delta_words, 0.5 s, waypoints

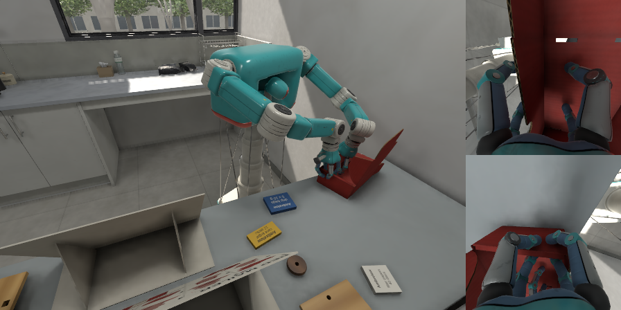R 399 574 684, 11 98 -14, 13 12 98, 11, tips 0 -13 119, 14 0 120, 0 12 118, -12 0 119. L 496 598 797, -12 98 17, 99 14 -9, 87, tips 0 50 123, 51 0 123, 0 -51 123, -57 0 123. Base. Camera 630, 0 57 82, 100 0 0

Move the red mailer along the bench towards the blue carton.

R left 38 down 1 near 16 ccw 1 close 11t500511493i477500485m500482488r520500487 L left 18 up 74 away 9 ccw 4 open 24t500512500i511500500m500489500r495500500 B500500500
